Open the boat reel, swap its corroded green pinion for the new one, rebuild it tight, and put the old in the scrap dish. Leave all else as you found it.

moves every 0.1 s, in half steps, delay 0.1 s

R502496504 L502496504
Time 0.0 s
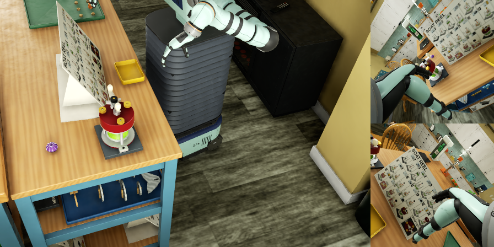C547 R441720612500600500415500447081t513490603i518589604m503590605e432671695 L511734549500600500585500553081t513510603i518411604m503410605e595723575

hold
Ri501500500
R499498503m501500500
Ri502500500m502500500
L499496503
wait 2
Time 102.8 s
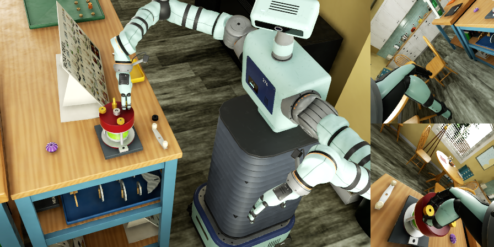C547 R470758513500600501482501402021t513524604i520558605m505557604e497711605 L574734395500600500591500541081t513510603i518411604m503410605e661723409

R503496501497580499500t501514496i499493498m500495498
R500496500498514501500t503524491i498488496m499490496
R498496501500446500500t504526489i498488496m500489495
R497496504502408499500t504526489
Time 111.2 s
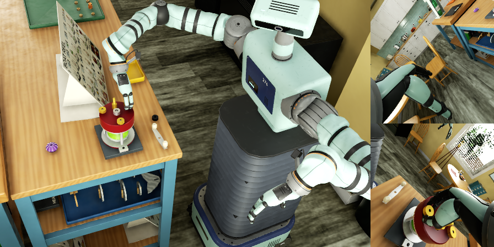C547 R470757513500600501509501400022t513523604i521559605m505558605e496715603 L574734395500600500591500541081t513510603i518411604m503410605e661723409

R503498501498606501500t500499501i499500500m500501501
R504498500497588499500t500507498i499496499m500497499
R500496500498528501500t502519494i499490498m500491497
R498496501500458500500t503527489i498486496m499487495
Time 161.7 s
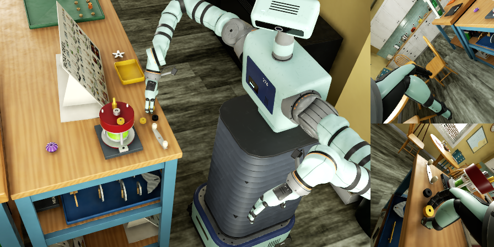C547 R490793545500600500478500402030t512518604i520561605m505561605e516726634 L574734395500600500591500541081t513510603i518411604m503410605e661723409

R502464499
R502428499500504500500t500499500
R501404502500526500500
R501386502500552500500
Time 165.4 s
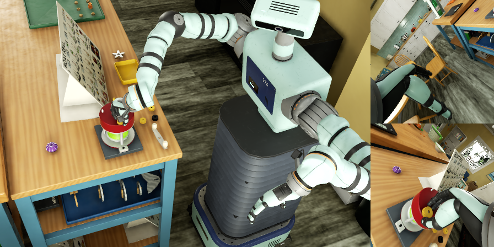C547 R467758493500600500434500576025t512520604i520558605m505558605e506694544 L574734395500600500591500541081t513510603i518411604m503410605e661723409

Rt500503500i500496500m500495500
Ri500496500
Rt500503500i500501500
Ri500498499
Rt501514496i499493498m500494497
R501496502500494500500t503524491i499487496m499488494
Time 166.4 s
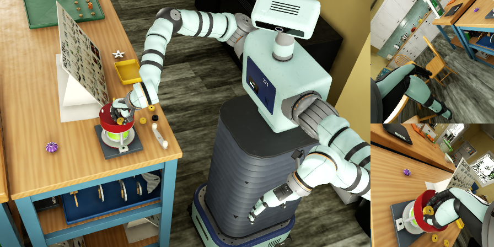C547 R467758493500600501410500544014t513526603i521554605m505552604e500695557 L574734395500600500591500541081t513510603i518411604m503410605e661723409

R502496504499384498500t503528488i497484495m500486494
R500496504499384498500t502520492i496488496m502490496
R500496504497384499500t500512496i496492498m504494498
R502498504497384499500t499507498i497494498m502496498
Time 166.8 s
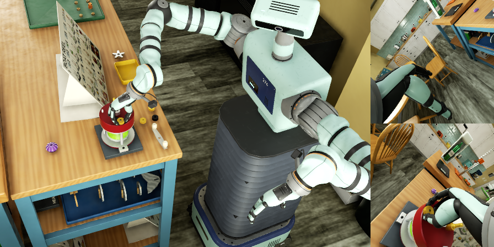C547 R467758493501600501405501468014t514526604i522554605m503552605e494702575 L574734395500600500591500541081t513510603i518411604m503410605e661723409

R502498504500384500500t498505499i498495499m502497499
R502498504500384500500t498503499i498496499m502497499
R501498502499384498500t498501500i498496499m501497499
R501498502499386498500i499497499m501498499
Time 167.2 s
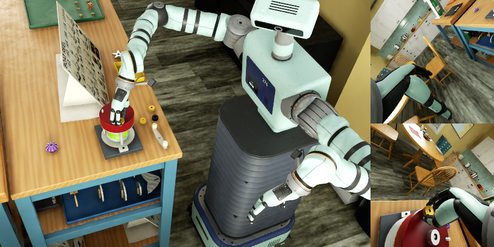C547 R467758493499600501475501403017t513525604i521556606m505553605e492717585 L574734395500600500591500541081t513510603i518411604m503410605e661723409

R502498504499392498500t500501500i500499500m500499500
R502498504499414498500t501501500i500501500m500501500
R504498503500486500500t501499500i500501500m500501500
R505498504501558502500t500498500i500502500m500502500
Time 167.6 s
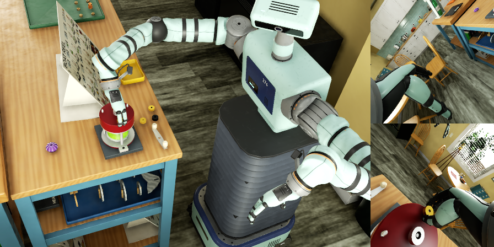C547 R466758493501600500541500409019t513524604i521557606m504554605e492722576 L574734395500600500591500541081t513510603i518411604m503410605e661723409

R504496507501598502500t500498500i500502500m500503500
R503498505498612501500t500497500i500503500m500503500
R503498501498616501500
R504498500498616501500m499501499
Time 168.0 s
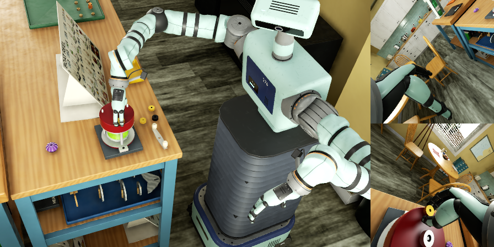C547 R467758493501600501469501405025t513521604i521559606m504559606e493712586 L574734395500600500591500541081t513510603i518411604m503410605e661723409

R504496498498618501500
R502494499498618501500m500501500e510442432
R500494500499618503500i499499500m501500500
R501496502501618502500
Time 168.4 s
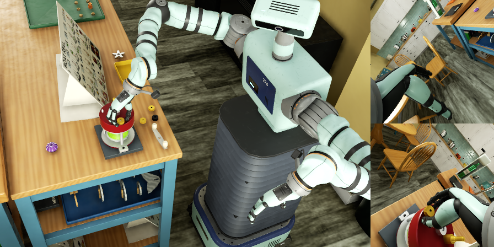C547 R467758493502600500406501465027t513520604i521560606m504559605e495700573 L574734395500600500591500541081t513510603i518411604m503410605e661723409

R503496501501616502500t500499500
R501494502504614503500t500502500i500496500m501498500
R501494502503608501500t500504500i500495500m501495500
R503494501501584502500i500497499m500499499
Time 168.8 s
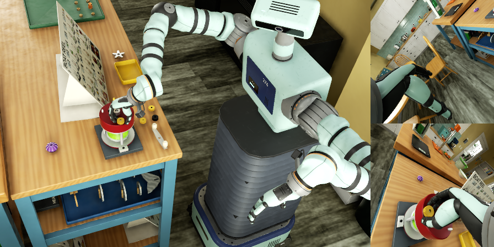C547 R467758493501600500413501550025t513521604i520558606m505558605e503694550 L574734395500600500591500541081t513510603i518411604m503410605e661723409

R501496502501514502500t501517495i499491497m500492497
R502496504501442502500t503528489i498485495m499487495
R501496506500402500500t504532484i497482493m499484493
R501496506499388498500m499486494
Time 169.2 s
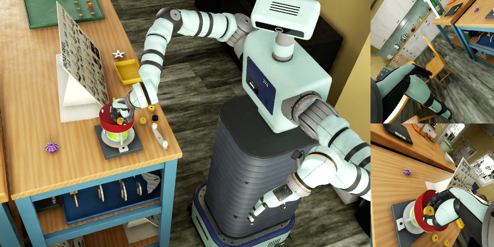C547 R467758492500600500410500544016t513526604i521555605m505554604e500694557 L574734395500600500591500541081t513510603i518411604m503410605e661723409

R500496504497384499500t503529487i497483494
R502496504498382501500t502525489i498485495m500490496
R502496504500382500500t501520492i499487496m501492497
R502496504500382500500t500514495i499490497m501495498
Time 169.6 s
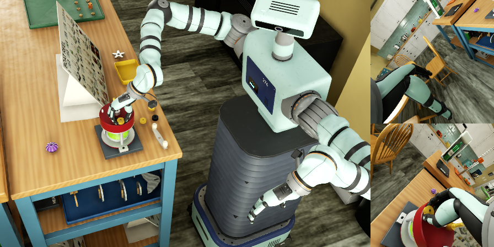C547 R467758493500600501409501459016t513526604i520555605m504554604e494705579 L574734395500600500591500541081t513510603i518411604m503410605e661723409

R502496504497382499500t500510497i499493498m501496499
R500496504497384499500t500506498i499494499m500497499
R499496503499384498500t500504499i499495499m500498499
R499496503499384498500t500503499i499496499m500498499
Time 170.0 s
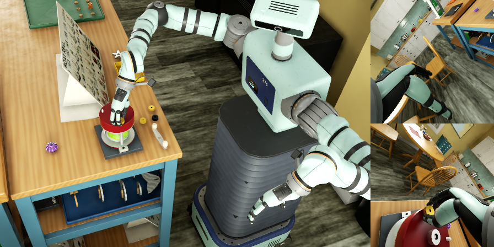C547 R467758493500600501475501403018t513526604i521556606m505555605e492716585 L574734395500600500591500541081t513510603i518411604m503410605e661723409

R501496502497392499500t500502500i500498500m500499500
R501496502497416499500t500501500i500501500m500501500
R502496504500486500500t500499500i500501500
R505498504501558502500i500502500m500502500
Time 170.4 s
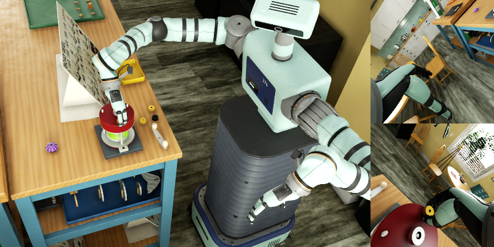C547 R466758493501600500541500409020t513524604i520557606m505556605e492722576 L574734395500600500591500541081t513510603i518411604m503410605e661723409

R505498504501596502500t500498499i500503499m500503500e502462564
R505496504498612501500m500503500
R504496503498616501500t500498500i500501500m500502500
R502496499498616501500
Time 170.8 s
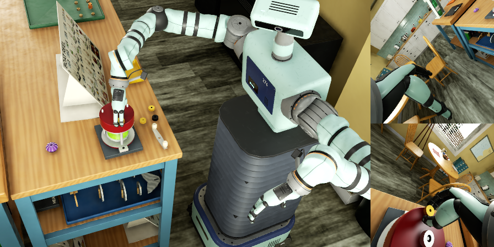C547 R467758493500600501468501405025t513522604i521560605m505560605e493710586 L574734395500600500591500541081t513510603i518411604m503410605e661723409

R502498499497616499500t500498500m500499500
R502498499498618501500t500498500
R502496499501618502500
R503494501501616502500t500499501
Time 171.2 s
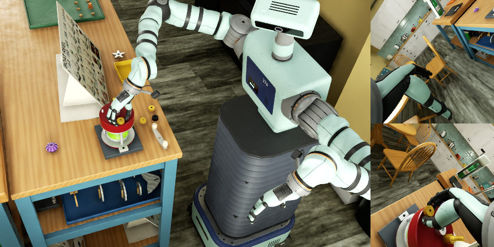C547 R467758493501600500406501465026t512520604i520560606m505559605e495699573 L574734395500600500591500541081t513510603i518411604m503410605e661723409

R501494502501616502500
R501496502503616501500t500501501i500496500m500498501
R503496501503608501500t500501500i500499500m501500500
R503496501500592500500t501512497i499493498m500495498
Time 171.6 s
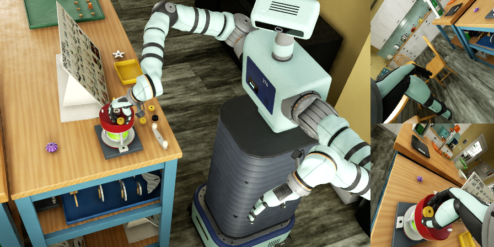C547 R467758493500600500413500550025t512520605i520558606m505558605e503693549 L574734395500600500591500541081t513510603i518411604m503410605e661723409

R503496501500552500500t500503500i500497500m500497500
R504496503500516500500t501510498i499494499m500495499
Rt503523491i498488496m500488495
R502498504500500500500t505536480i497481492m499482491
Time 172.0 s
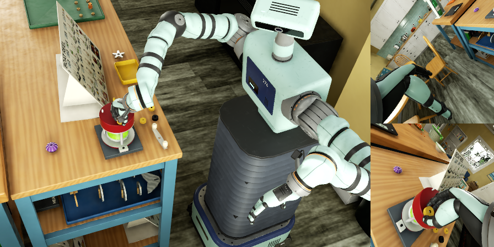C547 R467758492500600499435500576018t512524604i520555605m505556605e506693543 L574734395500600500591500541081t513510603i518411604m503410605e661723409

R504496503t504532484i498484494m499485493
R504496503500494500500t503528487i498486495m499486494
R503496505500460500500t503524490i497487496m500487495
R503496505500424500500t502519493i497490497m500490497
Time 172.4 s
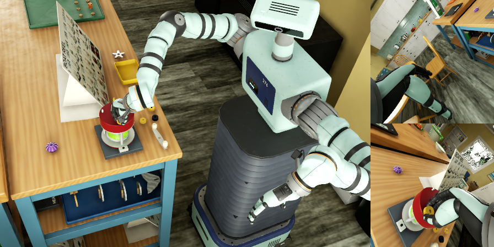C547 R467758492500600500430500571015t513527604i521554605m504555604e505693546 L574734395500600500591500541081t513510603i518411604m503410605e661723409

R501498506500400500500t501511496i498493498m501494498
R503498505499388498500t499507498i499495499m501496499
R503498505499384498500t498506499
R502498504499382498500t497504499i500496499m500497499
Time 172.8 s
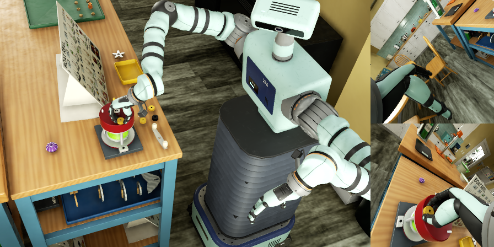C547 R467758493500600500400500502017t514526604i520555605m505556605e496697568 L574734395500600500591500541081t513510603i518411604m503410605e661723409

R502498504500382500500t497505499i499495499
R503498505498382501500
R503498505499382498500t499507498m500495498
R500498504499382498500t500508498i499494498m500494498
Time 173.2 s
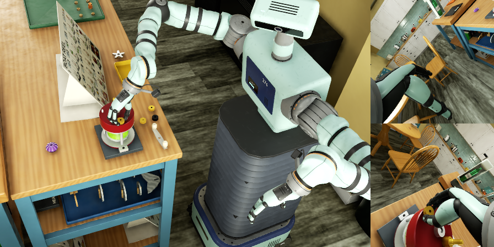C547 R467758493500600501436501423018t513526604i520555606m505557605e493709585 L574734395500600500591500541081t513510603i518411604m503410605e661723409

R498498505497382499500t500507498
R498498505497384499500t500506499i500496499m500495499
R499498503497392499500t500502500i500499500m500499500
R501498502497414499500t499500500i500501500m500501500
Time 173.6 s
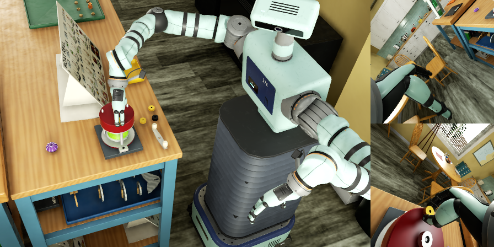C547 R467757493500600501518501402018t513525604i520555605m505556605e492720578 L574734395500600500591500541081t513510603i518411604m503410605e661723409

R502498504499486498500t499499500i500502500m500502500
R502498504500560500500t499498500i500502500m500503500e499480541
R502496504501598502500t499498500i500503500m500503500
R505496504500612500500
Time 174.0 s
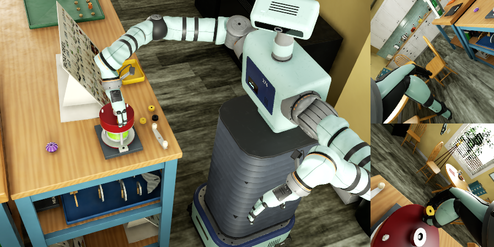C547 R467758493500600501512501401022t512523605i520558606m505559605e492716583 L574734395500600500591500541081t513510603i518411604m503410605e661723409

R505498502498616501500m500501500
R503496501498616501500t500498500i499501500m500499500
R502496499498616501500
R502496499498616501500
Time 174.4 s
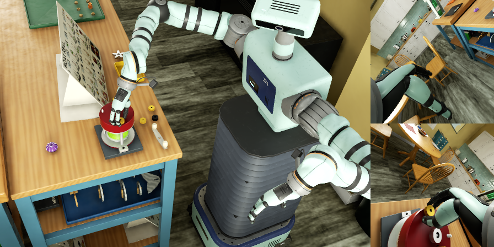C547 R467758493501600501431501428026t512522605i520560605m505560605e494703582 L574734395500600500591500541081t513510603i518411604m503410605e661723409

R500496500498618501500
R501496502501618502500i501500500
R503496501503618501500t501499500e538458381 Le497498499
R502496499503616501500t501503500i501497500m500497500
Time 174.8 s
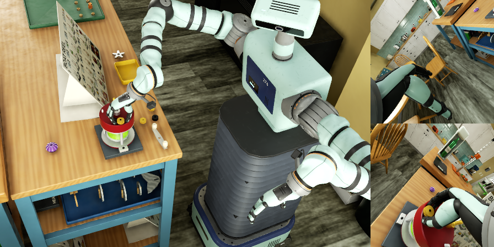C547 R467758493501600500400501509026t512521605i520560605m505559605e499693560 L574734395500600500591500541081t513510603i518411604m503410605e661723409

R502494499501608502500i500498500m500499500
R503494501500584500500t501512497i499494498m500495498
R504496503500514500500t500501500i500498500m500499500
R503496505500442500500t501510497i499494499m500495499
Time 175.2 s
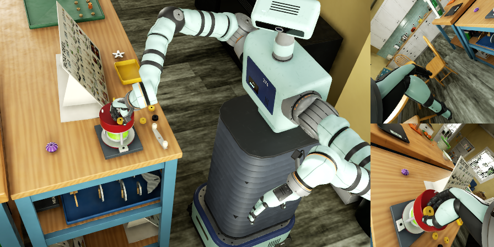C547 R467758492500600500427500569019t513525604i520557605m505557605e505692546 L574734395500600500591500541081t513510603i518411604m503410605e661723409

R501496506499404498500t502519493i499489497m500490497
R503498505499390498500t502526489i498486495m499488495
R502498504500384500500
R502498504500382500500t502524490i498486495
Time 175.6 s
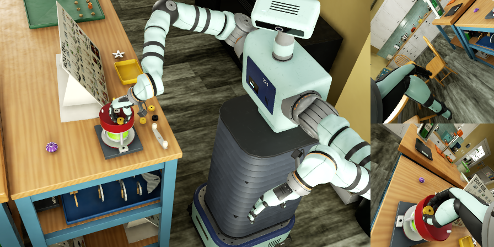C547 R467758493500600500400500503016t514527604i520556605m505554604e497696568 L574734395500600500591500541081t513510603i518411604m503410605e661723409

R502496504499382498500i498486496
R502496504499382498500t501522491m501490496
R502496504497382499500t501519493i498488497m501491497
R500496504497382499500t500516494i499489497m501492497
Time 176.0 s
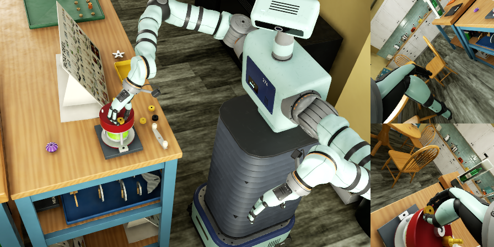C547 R467758493500600501428501431016t514527604i520556605m504554604e494704582 L574734395500600500591500541081t513510603i518411604m503410605e661723409

R499496503499382498500t500514495i499491497m500493497
R501498502499384498500t500509497i499493498m500495498
R501498502497394499500t500503499i499498499m500498499
R501496502497416499500t501500500i499501500m500501500
